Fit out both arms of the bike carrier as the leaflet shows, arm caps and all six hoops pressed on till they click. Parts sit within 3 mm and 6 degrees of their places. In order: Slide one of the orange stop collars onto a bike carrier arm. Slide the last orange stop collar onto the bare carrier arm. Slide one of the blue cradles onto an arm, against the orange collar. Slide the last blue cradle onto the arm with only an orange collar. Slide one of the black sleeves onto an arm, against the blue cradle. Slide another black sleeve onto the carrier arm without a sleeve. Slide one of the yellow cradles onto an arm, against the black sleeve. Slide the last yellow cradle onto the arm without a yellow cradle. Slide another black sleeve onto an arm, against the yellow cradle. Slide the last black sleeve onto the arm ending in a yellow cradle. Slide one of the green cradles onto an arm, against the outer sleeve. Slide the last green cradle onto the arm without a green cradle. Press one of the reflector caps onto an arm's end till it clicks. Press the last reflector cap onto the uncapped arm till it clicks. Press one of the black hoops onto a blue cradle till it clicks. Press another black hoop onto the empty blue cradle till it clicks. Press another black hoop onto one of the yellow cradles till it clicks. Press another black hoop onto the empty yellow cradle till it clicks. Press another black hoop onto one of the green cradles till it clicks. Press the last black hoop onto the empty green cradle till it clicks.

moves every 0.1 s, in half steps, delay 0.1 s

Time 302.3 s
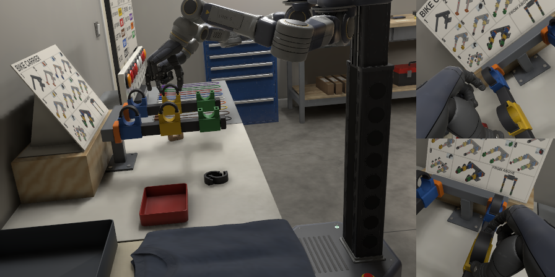C520 R461590620503589454400500494033t515514624i515579625m506545563r490543556l478542551e520559716 L463574565500600500600500506051t515498625i515408625m506457574r490459566l479461559e552542521

hold
R501500501
hold
hold
R501508501t500522496i502478496
R503516503t501530494i503471493
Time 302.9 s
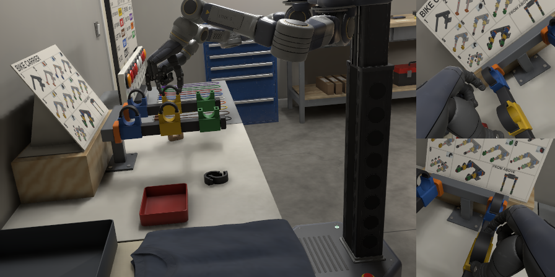C520 R461590620503589454400500494033t515514624i515579625m506545563r490543556l478542551e520560716 L463574565500600500600500506051t515498625i515408625m506457574r490459566l479461559e552542521

R503520503t501531493i504470492
R501526501t501531493
R501530501
R503530500t501532493
R501530499
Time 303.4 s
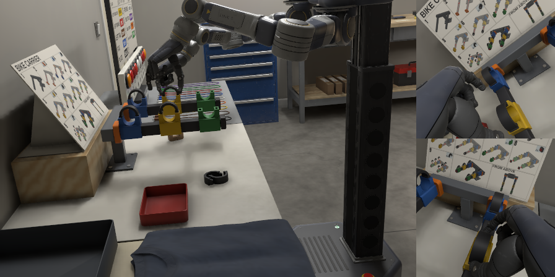C520 R461591621502588453400499494033t517514624i517578625m506545563r490543556l478542551e521562717 L464573565500600500600500506051t515498625i515408625m506457574r490459566l479461559e552542521

R501528499
R501518499e499498499
R501508499504502499500e496492496
R503500497e497494497
R504494499e497494497
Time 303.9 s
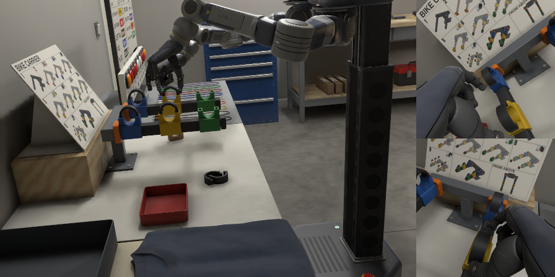C520 R461591621502589454400500494033t517514624i517577625m506545563r490543556l478542551e520560716 L463574565500600500600500506051t515498625i515408625m506457574r490459566l479461559e552542521

R503494500
hold
hold
Rt503532492
hold
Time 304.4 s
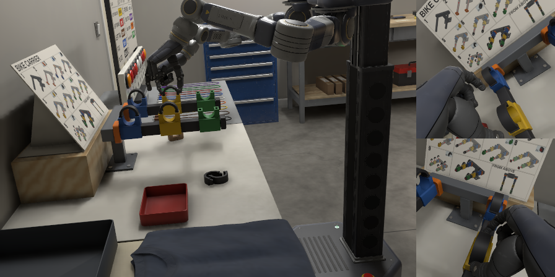C520 R461591620502589454400500495033t516514624i516578625m506545563r490543556l478542551e520559716 L463574565500600500600500506051t515498625i515408625m506457574r490459566l479461559e552542521

hold
R501500501t501516498i501485498
R501502501t499500500i500499500
R501502501t500498500i500501500
Rt500498500i500502500
Rt500497500i500503500
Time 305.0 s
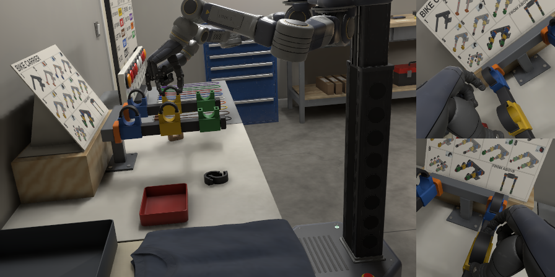C520 R461591620502589454400500495036t516511624i516580625m506545563r490543556l478542551e520560716 L463574565500600500600500506051t515498625i515408625m506457574r490459566l479461559e552542521

Rt500493500i500508500m500499503r500499502l500499501
Rt500490500i500510500m500499507r500497503l500500503
Rt500494500m500498507r500499506l500499503
Rm500500506r500499504l501498506
R503492506i499501500m500500505
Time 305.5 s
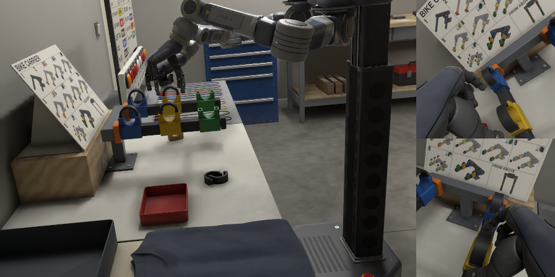C520 R461591620502589454400500495050t516502625i516590625m506543570r490540561l478541554e520560716 L463574565500600500600500506051t515498625i515408625m506457574r490459566l479461559e552542521

R502480511t499501500r500500502
R502460526r500500502l500500502
R503438541r500500502
R502432558r500500502e511468536
R500442571r500500502e520476545
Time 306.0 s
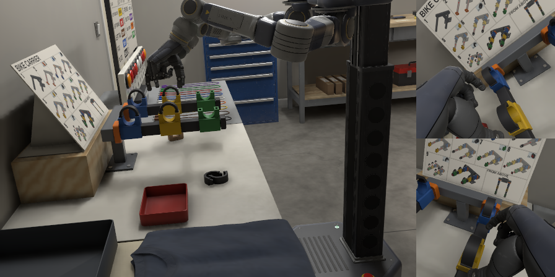C520 R461581627502589454400500495050t515503625i515591625m506543574r490540564l478539559e522555722 L463574565500600500600500506051t515498625i515408625m506457574r490459566l479461559e552542521

R498460568e521488540
R497480552e517496530
R498492530e509500516
R500496511e503502503
hold
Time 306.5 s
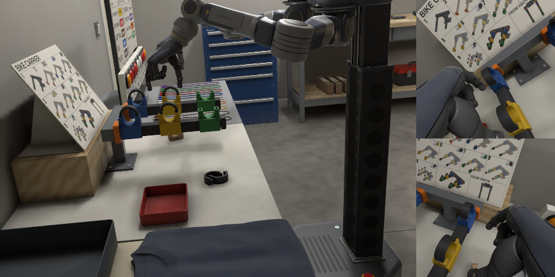C520 R460574640502589454400500495050t515503625i515591625m506543574r490540566l478539559e526553730 L463574565500600500600500506051t515498625i515408625m506457574r490459566l479461559e552542521

hold
hold
hold
hold
B504504500
B511512500
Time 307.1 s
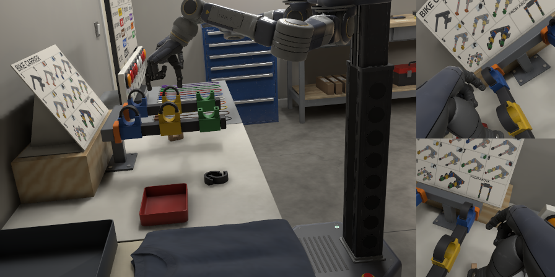C520 R460573640502589454400500495050t515503625i515591625m506543574r490540566l478539559e525553729 L463573565500600500600500506051t515498625i515408625m506457574r490459566l479461559e551542520

B520520501
B527528501
B533535501
B538540501
B542543502
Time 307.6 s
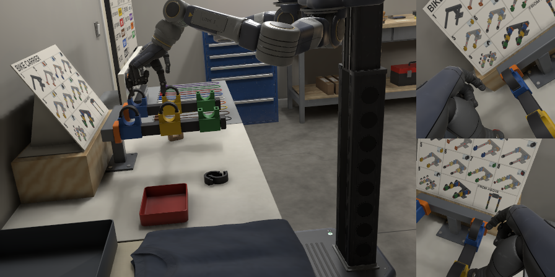C520 R444574622502589454400500494050t515503625i515591625m506543574r490540566l478539559e510553711 L448574547500600500600500507051t515498625i515408625m506457574r490459566l479461559e537542503

B544545502
B544546502
B544546501
B542544501
B539540501
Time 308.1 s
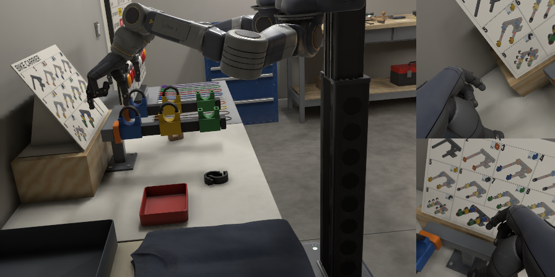C520 R422574595503589454400500494050t515503625i515591625m506543574r490540566l478539559e487553685 L426574519500600500600500507051t515498625i515408625m506457574r490459566l479461559e515542477

B534535502
B527529501
B520522501
B513513500
B506505500
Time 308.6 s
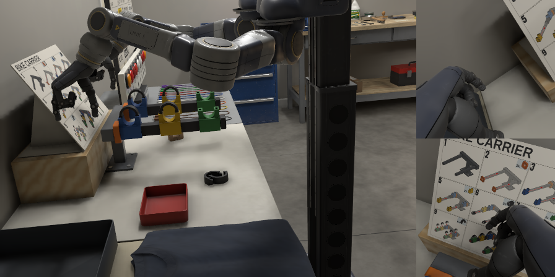C520 R409574579503589454400500493050t515503625i515591625m506543574r490540566l478539559e474553670 L414574503500600501600500507051t515498625i515408625m506457574r490459566l479461559e503542461

hold
hold
hold
hold
hold
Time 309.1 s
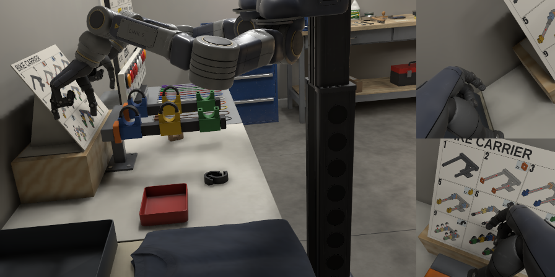C520 R409574579503589454400500493050t515503625i515591625m506543574r490540566l478539559e474553669 L414573504500600500600500508051t515498625i515408625m506457574r490459566l479461559e503542461

hold
hold
hold
L513508496501504499500t500496500i499504500
L522520488502512496500
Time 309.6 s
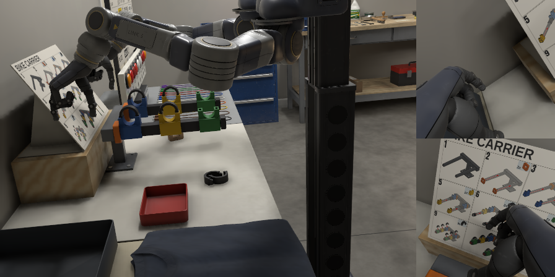C520 R409574579503589454400500493050t515503625i515591625m506543574r490540566l478539559e474553669 L414574503501600501600499506049t515497625i515409625m506457574r490459566l479461559e504542460

L535536479504520493500t500498500i500503500
L548546472507528490500t501490500i501511500m500500498r500500498l500500499
L552552471506534489500t500498500i500503500m500500499r500500499l501500500
L552552471506534489500t500501500i500497500m500500501r500501500
L550550475508534488500m500500501r500500501l500500501e537536490
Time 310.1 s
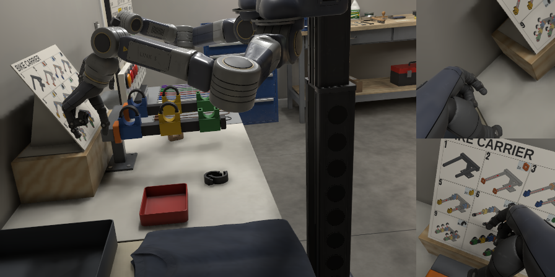C520 R409574579503589454400500493050t515503625i515591625m506543574r490540566l478539559e474553669 L427587496510599504597491480041t515492625i515415626m506457574r490460565l479461559e515554455

L549548476508534488500e530530494
L547548478508534488500e524528497
L547546480508534488500e517530501
L547544483506534489500e511528503
L547544486506534489500e511524503
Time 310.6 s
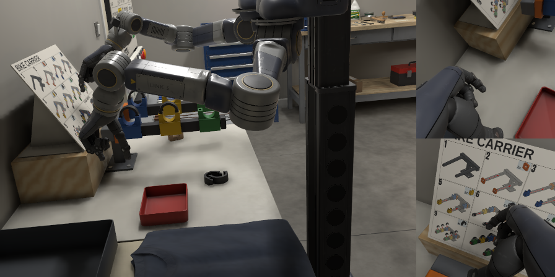C520 R409574579503589454400500493050t515503625i515591625m506543574r490540566l478539559e474553669 L440600490523597506584483449044t515494625i515412626m506457574r490460566l479461560e522562454

L547544489508534488500
L547544489506534486500
L547544492505534487500
L547544497508534488500
L548542507508534488500
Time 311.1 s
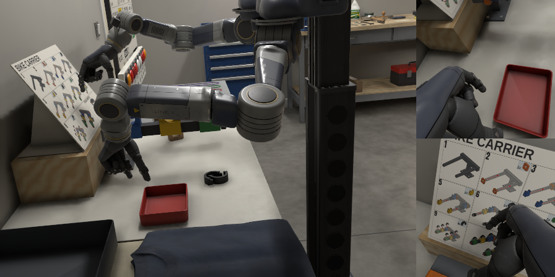C520 R409574579503589454400500493050t515503625i515591625m506543574r490540566l478539559e474553669 L453613487536593503561479424044t515494625i515412626m506457574r490460566l479461560e524568456

L547538519506534489500
L544532530506534489500e487510507
L541526541508534488500e481508509
L536522551508534488500e474510513
L533518556508534488500
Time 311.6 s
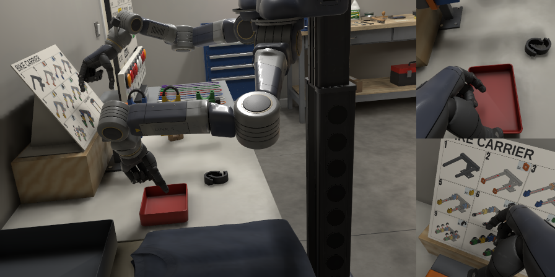C520 R409574579503589454400500493050t515503625i515591625m506543574r490540566l478539559e474553669 L465622496546589496530480407044t515494625i515412626m506457574r490460566l479461560e521572458

L531514559506534489500
L528510562506534489500
L526508566508534488500
L523506569508534488500e451506527
L522504570506534489500e447504531
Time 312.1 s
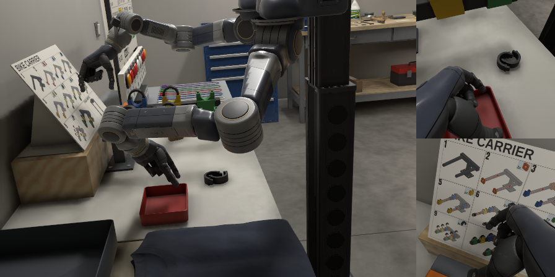C520 R409574579503589454400500493050t515503625i515591625m506543574r490540566l478539559e474553669 L472625513552584485496485401044t515494625i515412626m506457574r490460566l479461560e511575464

L522502570506532489500e446504536
L524502573508532488500e442492538
L524504573508534488500e439490543
L524506576508534488500e442502552
L530510579508532488500e448514559
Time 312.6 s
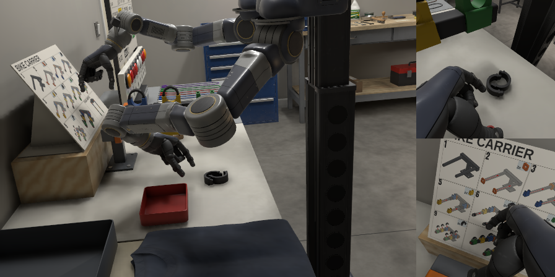C520 R409574579503589454400500493050t515503625i515591625m506543574r490540566l478539559e474553669 L478626532555579472463493407044t515494625i515412626m506457574r490460566l479461560e496575475

L537518578507532490500e458520561
L540524569506528492500
L535526544503516494500
L526524516
L515514502
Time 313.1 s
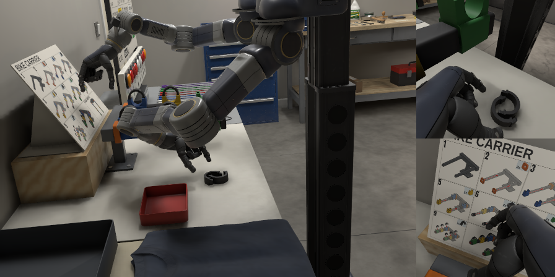C520 R409574580503589454400500493050t515503625i515591625m506543574r490540566l478539559e474553669 L487632547554576464445500416044t515494625i515412626m506457574r490460566l479461560e490581487

hold
hold
hold
L507508496
L513516491
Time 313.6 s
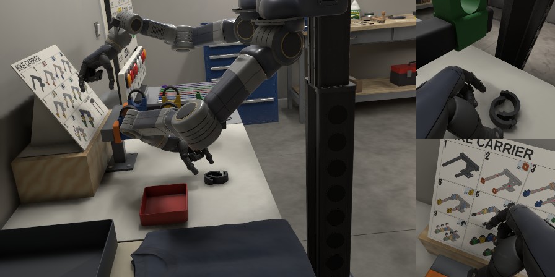C520 R409574579503589454400500493050t515503625i515591625m506543574r490540566l478539559e474553669 L488633546554576465446500416044t515494625i515412626m506457574r490460566l479461560e491581486

L519524488
L520526487
L519524488
L516518491
L510510496
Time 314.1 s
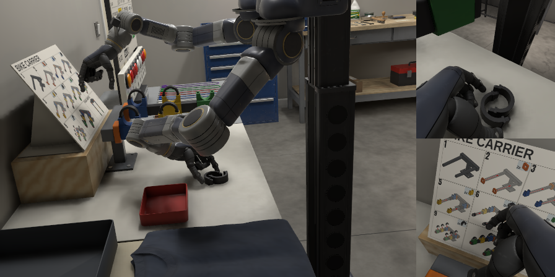C520 R409574579503589454400500493050t515503625i515591625m506543574r490540566l478539559e474553669 L492640543554576465446500416044t515494625i515412626m506457574r490460566l479461560e495585484

Le497496500
hold
hold
Lt500497500i500504500
hold
Lt500497500i500504500
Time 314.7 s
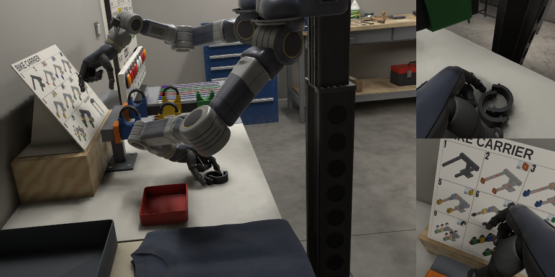C520 R409574579503589454400500493050t515503625i515591625m506543574r490540566l478539559e474553669 L492640543554576465446500416042t515492625i515415626m506457574r490460566l479461560e495584484

Lt500497500i500505500
Li500505500
Lt500497500i500505500
Lt500497500i500505500
Lt500501500i500501500
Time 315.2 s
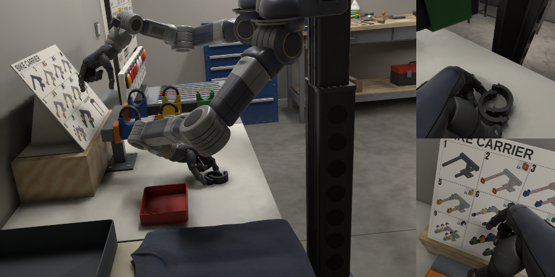C520 R409574579503589454400500493050t515503625i515591625m506543574r490540566l478539559e474553669 L492640543554576465446500416035t515489625i515422626m506457574r490460566l479461560e495584484

Lt500495499i500506499m500500499r500500499l500500499
Lt501488499i501512498m500500497r500500497l500500497
Lt501482498i502517497l501500497
Lm500500497r500500497
Lt501481497i502518497m500500497r500500497l501499498
Lm500500497l500500498
Lm500500497r500500497l500500498
